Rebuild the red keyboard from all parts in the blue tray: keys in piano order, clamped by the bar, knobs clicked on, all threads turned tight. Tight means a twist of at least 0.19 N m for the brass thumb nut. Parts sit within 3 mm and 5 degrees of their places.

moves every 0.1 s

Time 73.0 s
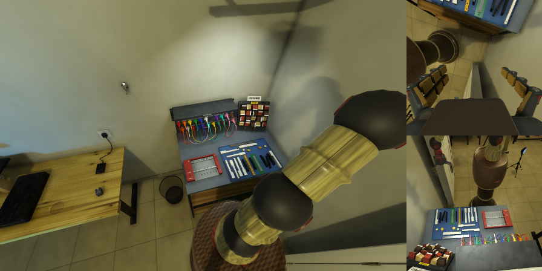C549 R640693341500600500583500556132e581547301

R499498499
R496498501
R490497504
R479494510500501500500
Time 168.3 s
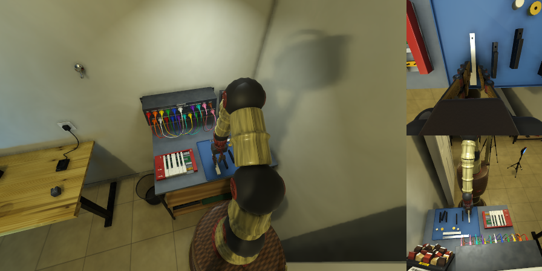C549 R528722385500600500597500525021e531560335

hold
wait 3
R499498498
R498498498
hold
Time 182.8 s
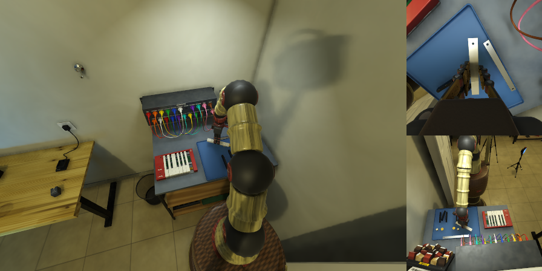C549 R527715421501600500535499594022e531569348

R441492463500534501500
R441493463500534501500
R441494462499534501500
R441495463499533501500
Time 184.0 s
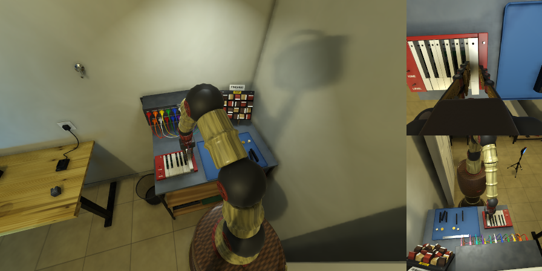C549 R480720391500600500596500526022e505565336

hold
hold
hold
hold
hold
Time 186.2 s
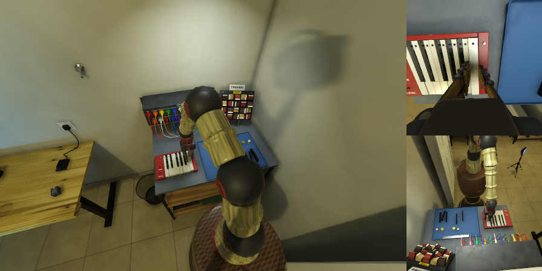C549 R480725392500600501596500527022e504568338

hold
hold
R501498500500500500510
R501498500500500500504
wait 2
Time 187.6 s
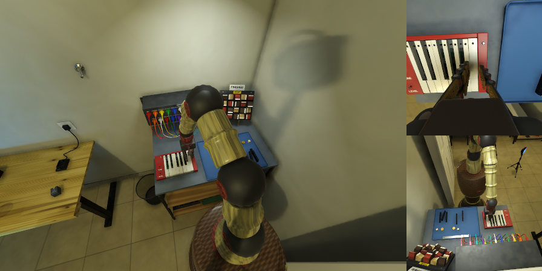C549 R480722392500600501596500527026e505566337

R525477498
R543478498
R557483497
R566490497
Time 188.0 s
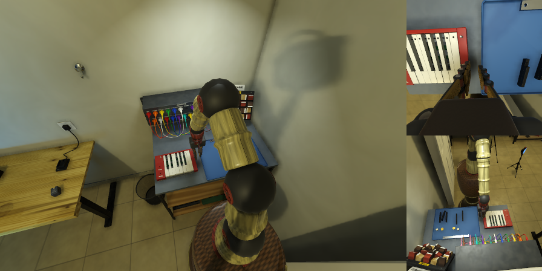C549 R495715391499600501596500527020e515560333

R568494497
R568498497499501499500
R567500496
R565504496
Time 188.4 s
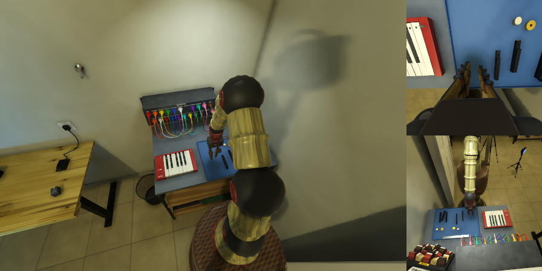C549 R521714390499600500597501526020e528557333

R561508496
R549513497
R535516498
R519516499
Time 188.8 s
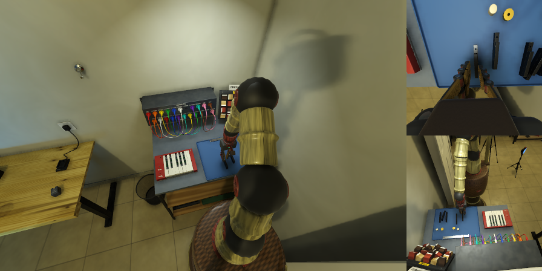C549 R541719390499600500597501526020e538560335

R508513499
hold
R500501498
hold
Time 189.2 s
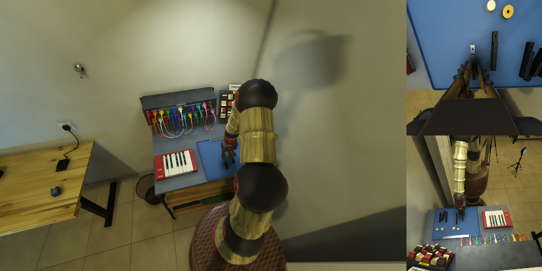C549 R543723389500600500597500526020e540562337

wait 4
R499498499
hold
hold
hold
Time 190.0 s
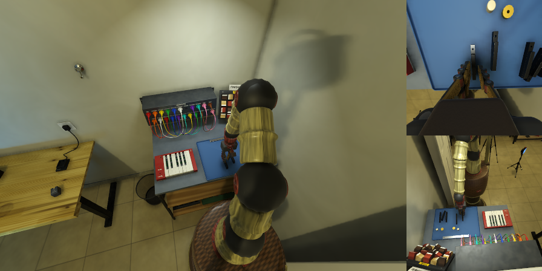C549 R543723390500600500597500526020e539562337

R499502498
R498506498
R498510498
R499511499
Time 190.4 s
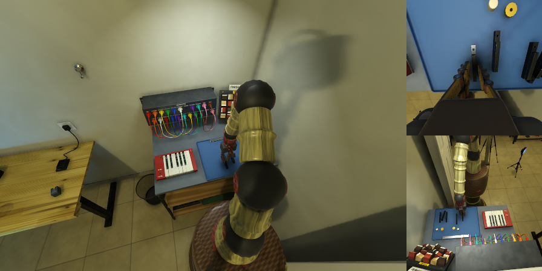C549 R542726389500600500597500526020e539564339

R500509499
R500505499500500500488
R500502499
hold
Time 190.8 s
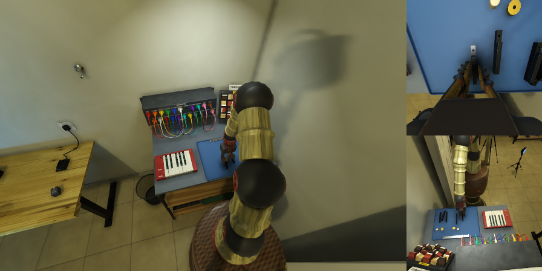C549 R542728389500600500597500526019e539566341

hold
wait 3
R500499498500500500497
hold
hold
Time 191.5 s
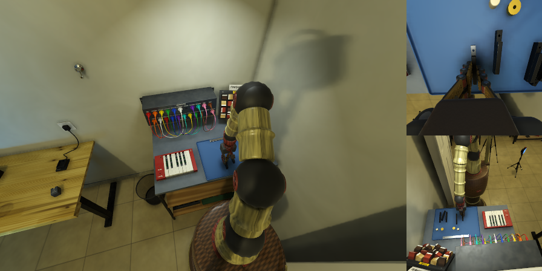C549 R542729389500600500597500526010e539566341

R500493499
R498486499
R490478499501500500500
R479474498
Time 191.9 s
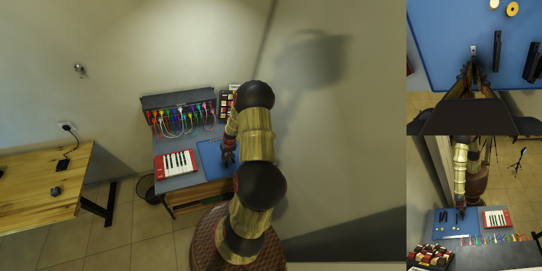C549 R541725389500600500597500526010e538563338

R462474497
R448478497
R438484497
R434488497
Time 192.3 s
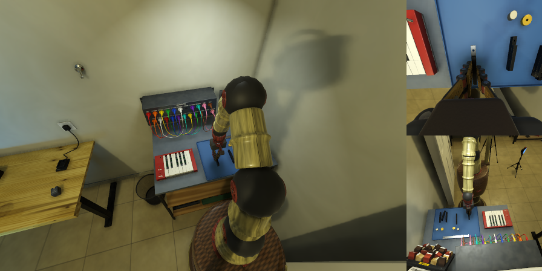C549 R523716389501600500597499526010e528558333

R433491496
R433492496
R433493496
R432493497
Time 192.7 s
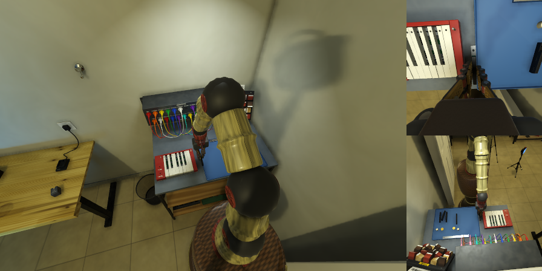C549 R496713388501600500597499526010e515557330

R432494496
R432494497500499501500
R433495497
R433496497
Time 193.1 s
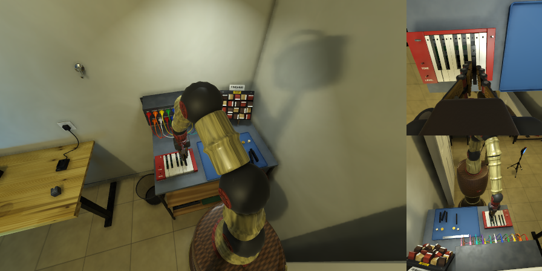C549 R470711386501600501596498527010e502560329

R436500497
R441504497
R453510498
R465514499
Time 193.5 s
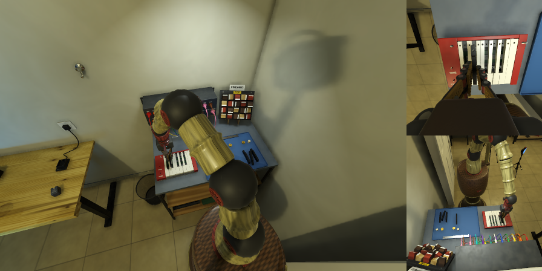C549 R447713385501600500596498527010e490565329

R481515500
R493512500
R500506500
hold
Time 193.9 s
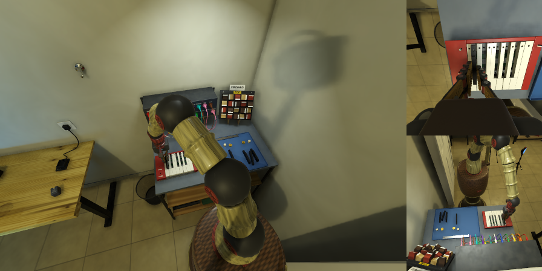C549 R441718385501600500596499527010e486570331

R502498499500500501500
hold
hold
R501500501
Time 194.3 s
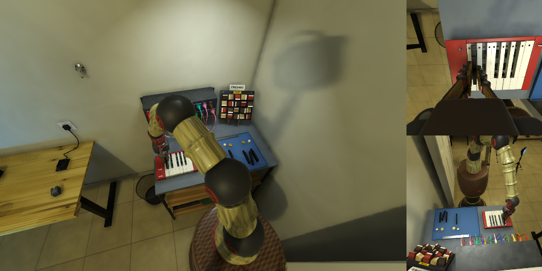C549 R441718385500600500596500527010e486570331

R501502501
R502503501
R502504501500500499500
R502504501
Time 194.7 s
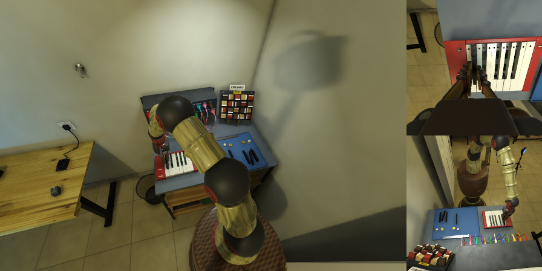C549 R441720385500600500596500527010e485571332

R501504500
R501503500
R501503500
R501503500
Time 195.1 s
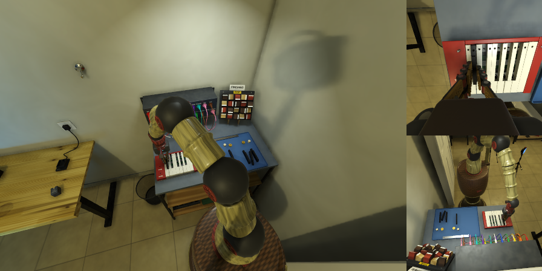C549 R441722385501600500596499527010e484573332

R502504500
R502504500
R502504500
R501502499
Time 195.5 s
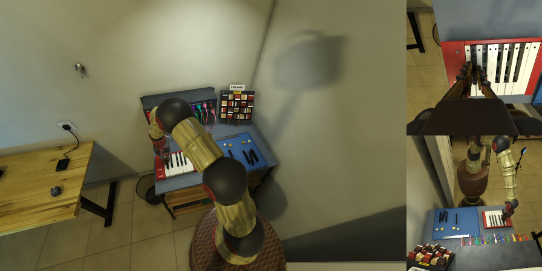C549 R441724386501600500596499527010e484574333

R501500499
hold
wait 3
R503499500
hold
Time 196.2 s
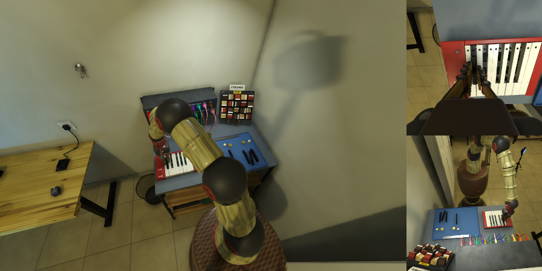C549 R441725386501600500596499527010e484574333

hold
hold
R502499500500500500505
hold
hold
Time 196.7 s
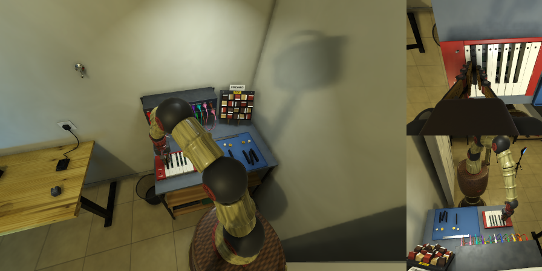C549 R442725386501600500596499527012e484574334

hold
hold
R501497499
hold
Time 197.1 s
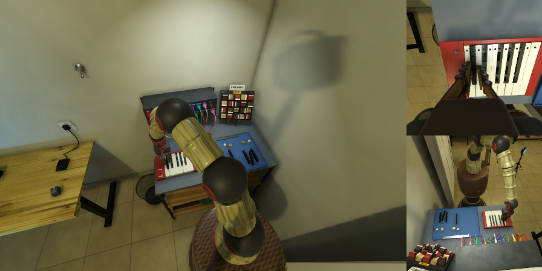C549 R442725386501600500596499527015e484574333

hold
hold
R501492500
R502485500500500500505
R505476501
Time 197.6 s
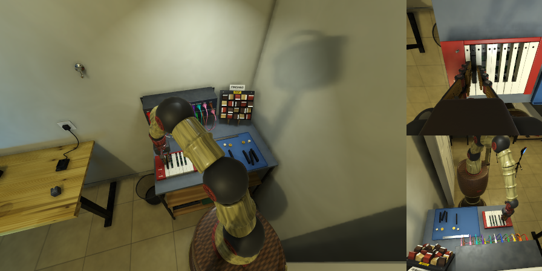C549 R442722385501600500596499527015e485572332

R513472501
R529473503
R547479505
R561487507
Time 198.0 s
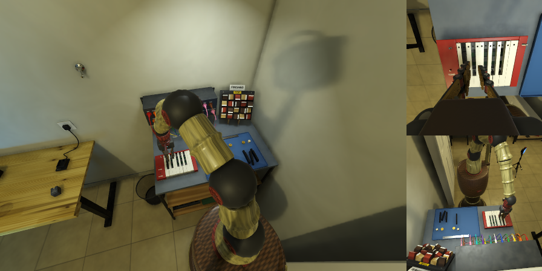C549 R449714387501600500596499527020e493565330

R567492509500501501500
R570497508
R570499508
R570500508
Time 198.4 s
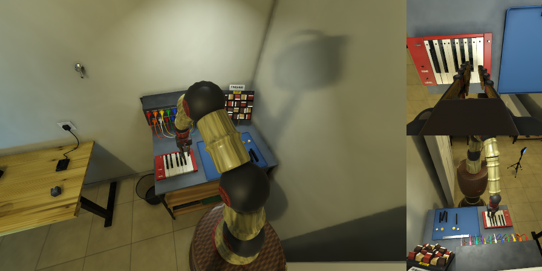C549 R475711390499600500597501526020e507559331

R570501508
R570501508
R570500509
R570500508
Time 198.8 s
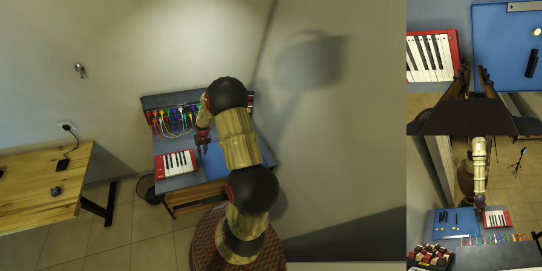C549 R506712394499600500597501526020e521558333

R570501508
R570503508500501499500
R569504508
R566507508
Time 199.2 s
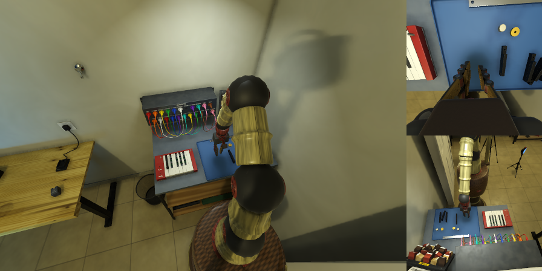C549 R533713397499600500597501525020e535559336

R561510507
R550514505
R537517504
R521516502
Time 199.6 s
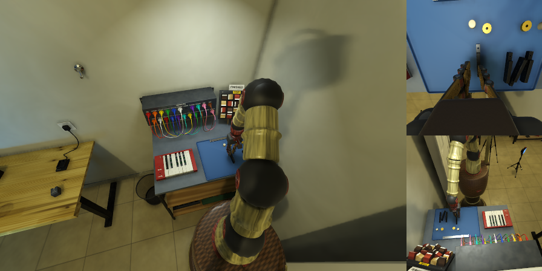C549 R553719400499600500597501525020e545564340

R509513500
R502506499
hold
hold
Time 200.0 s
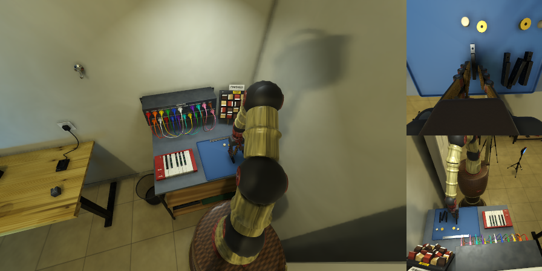C549 R556723400500600500597500525020e547566342

hold
hold
R499499499
R498498499
hold
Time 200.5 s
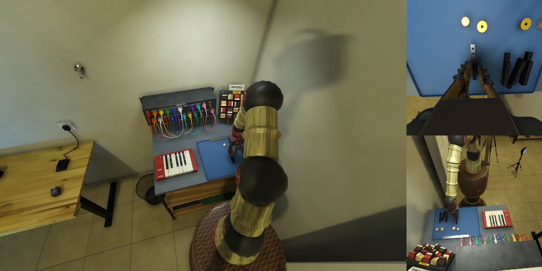C549 R555723400500600500597500525020e546566342

hold
hold
R500502498
R500506498500499500500
R500511498
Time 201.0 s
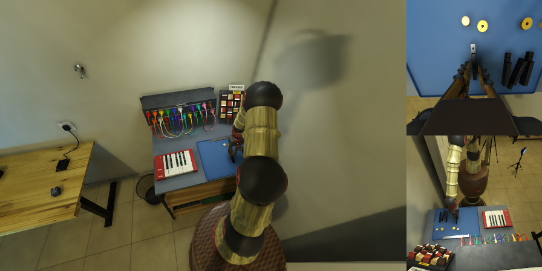C549 R555724400500600500597500525020e547567343

R500511499
R500509499
R500504499501500500488
R500501499
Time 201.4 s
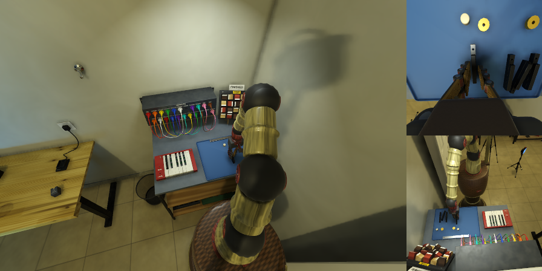C549 R556728400500600500597500526020e547570345

hold
R499499499
hold
R500499499
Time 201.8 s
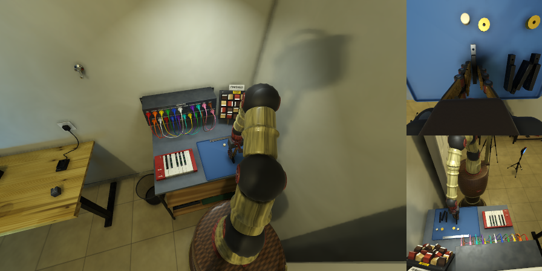C549 R555729400500600500597500526017e547570345

hold
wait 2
R500498499500500500497
hold
hold
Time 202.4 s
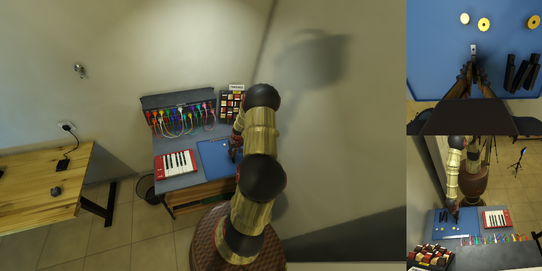C549 R556729400500600500597500526010e547570345

R499492498
R497485498
R489477498
R477473496
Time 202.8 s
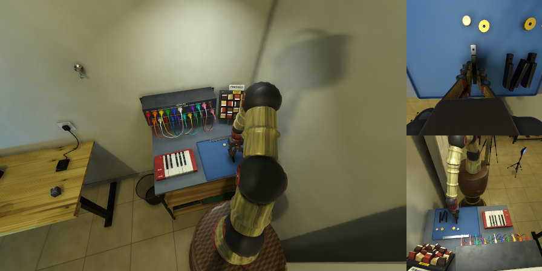C549 R554724400500600500597500526010e546567342

R458474494
R443479492
R433485490
R431488490
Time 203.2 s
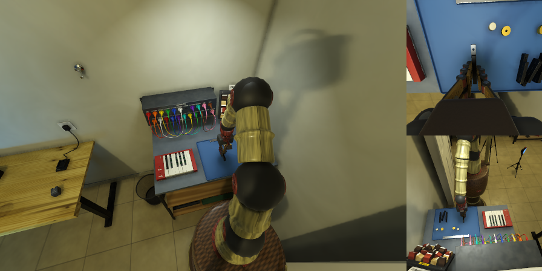C549 R534716398501600501597499526010e534560337

R430491490
R430493490
R430493490
R430494490
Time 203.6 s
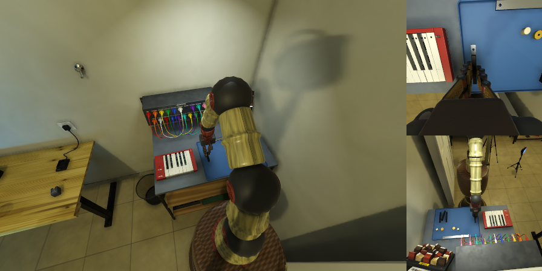C549 R507713394501600500597499526010e520559334

R430494491
R430494491
R430494491500499501500
R430496491
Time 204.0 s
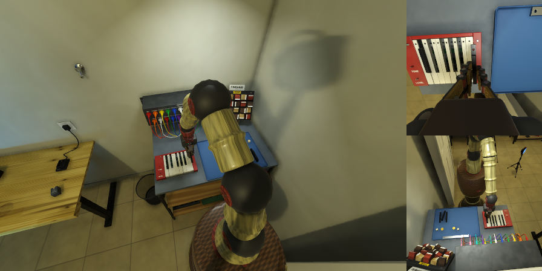C549 R479711391501600501597499526010e507559331

R432500490
R436503492
R448509493
R462515495
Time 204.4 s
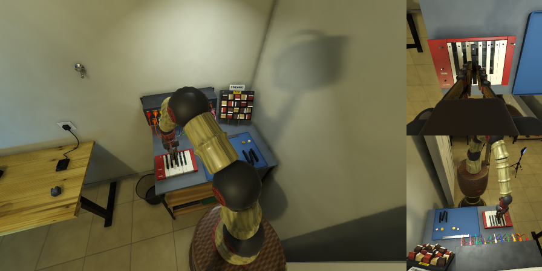C549 R454712388501600501596499527010e494564330

R479516497
R492513499
hold
hold
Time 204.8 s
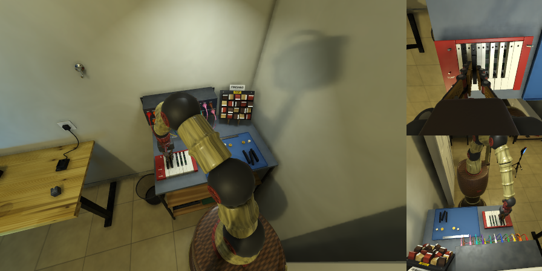C549 R449718387501600500596499527010e490568331

hold
hold
R501500500
R501501500
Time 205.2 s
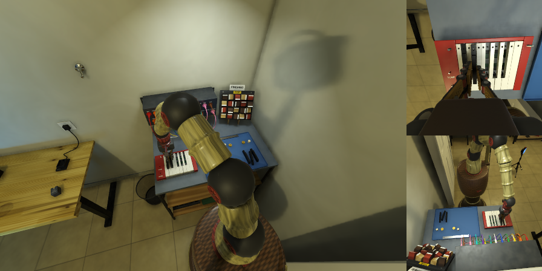C549 R448718387500600501596500527010e490568332

R501502500
R502503500
R502504500
R502504500
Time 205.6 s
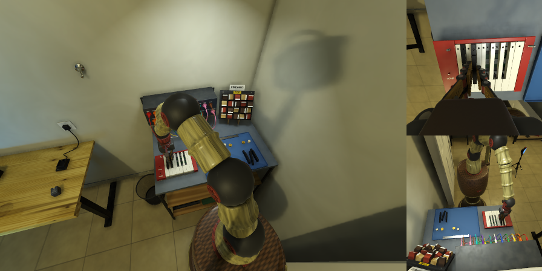C549 R449720387500600500596500527010e489570332

R501504500
R501504500
R501504500
R501503500
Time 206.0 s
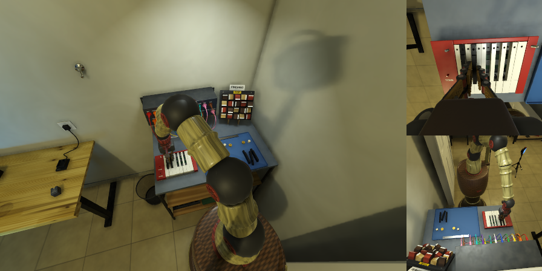C549 R449722387500600500596500527010e488571333

R501503500
R501504499
R501504499
R501503499
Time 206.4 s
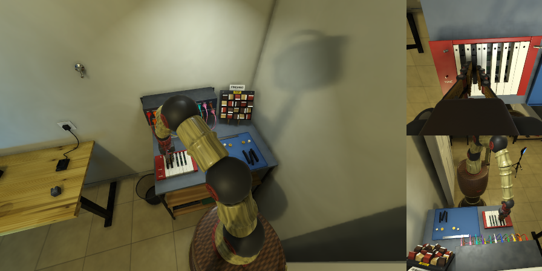C549 R448724387500600500596500527010e488573334

hold
hold
R501499500500500500505
hold
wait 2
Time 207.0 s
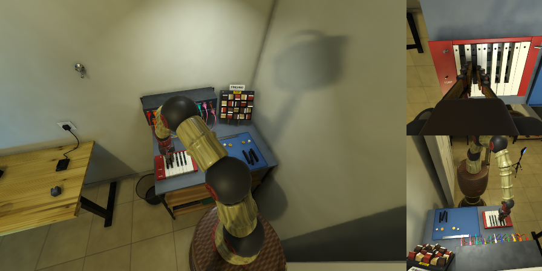C549 R448725387500600500596500527010e487573334

hold
Re497499505
hold
hold
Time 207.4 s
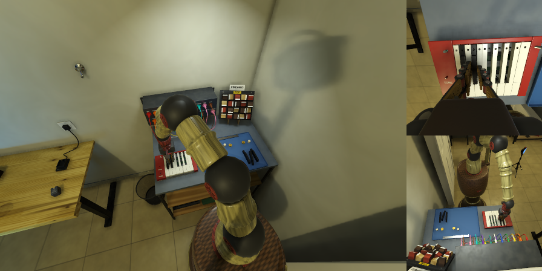C549 R448725387500600500596500527015e487572335

hold
hold
hold
R503498500
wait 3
